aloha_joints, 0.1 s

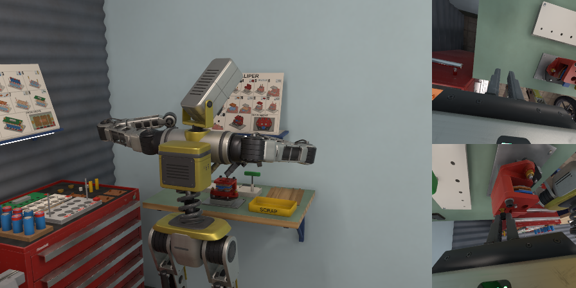R joints 77 32 -81 99 -64 71 -62, 366 14 131, -37 57 -73, -84 -54 0, 11. L joints 103 78 -88 141 -84 94 -115, 301 263 182, 14 0 -99, 4 -100 0, 17. Torso joints 473. Base. Camera -1371 -723 651, 89 41 -20, 41 -91 -1
[1.806, 1.363, -1.533, 2.460, -1.458, 1.641, -2.001, 0.15, 1.337, 0.550, -1.411, 1.726, -1.117, 1.236, -1.078, 0.10, 0.473, 0.000, 0.000, 0.000]

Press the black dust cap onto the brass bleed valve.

[1.806, 1.363, -1.533, 2.460, -1.458, 1.641, -2.001, 0.15, 1.332, 0.550, -1.414, 1.725, -1.122, 1.232, -1.081, 0.00, 0.473, 0.000, 0.000, 0.000]
